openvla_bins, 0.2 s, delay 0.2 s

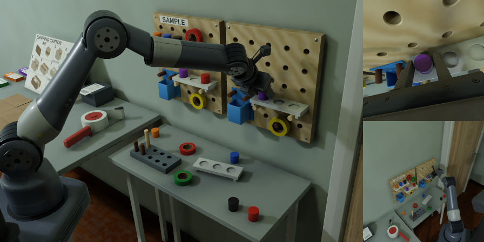R 256 -88 1139, 53 33 78, 74 28 -62, 40. Camera 793, -8 -87 -48

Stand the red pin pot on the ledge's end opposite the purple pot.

122 120 118 128 128 128 93
